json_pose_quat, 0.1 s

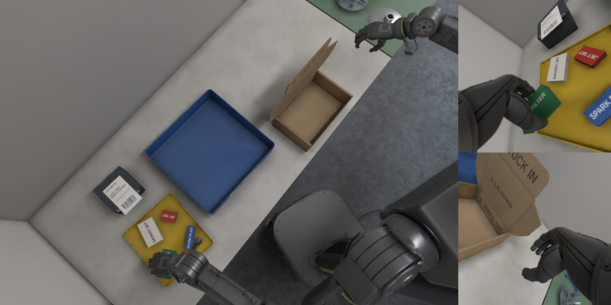R 550 -297 1033, 6 5 -100, 78 62 8, 36, tips 12 15 104, 17 63 105, 3 64 105, -10 63 102, -23 65 91. L 293 636 924, -13 12 -98, -69 -72 0, 41, tips 13 -12 105, 17 -66 105, 3 -66 105, -10 -65 102, -23 -62 92. Base. Camera 254 440 1986, 22 -14 -96, -52 -85 1
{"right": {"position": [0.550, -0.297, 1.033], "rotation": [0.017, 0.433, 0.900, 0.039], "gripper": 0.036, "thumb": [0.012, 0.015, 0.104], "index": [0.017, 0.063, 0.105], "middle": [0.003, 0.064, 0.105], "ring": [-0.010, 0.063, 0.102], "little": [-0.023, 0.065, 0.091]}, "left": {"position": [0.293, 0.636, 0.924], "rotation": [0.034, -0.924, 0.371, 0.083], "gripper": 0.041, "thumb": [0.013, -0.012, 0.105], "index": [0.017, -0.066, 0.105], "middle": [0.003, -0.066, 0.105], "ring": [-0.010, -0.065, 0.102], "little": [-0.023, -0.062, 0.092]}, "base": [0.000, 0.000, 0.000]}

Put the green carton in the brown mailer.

{"right": {"position": [0.549, -0.297, 1.033], "gripper": 0.035, "index": [0.018, 0.063, 0.105]}, "left": {"position": [0.302, 0.594, 0.962], "rotation": [0.040, -0.892, 0.443, 0.081], "gripper": 0.027, "thumb": [0.012, -0.017, 0.104], "index": [0.017, -0.065, 0.105], "middle": [0.003, -0.064, 0.105], "ring": [-0.011, -0.064, 0.102], "little": [-0.023, -0.061, 0.092]}}
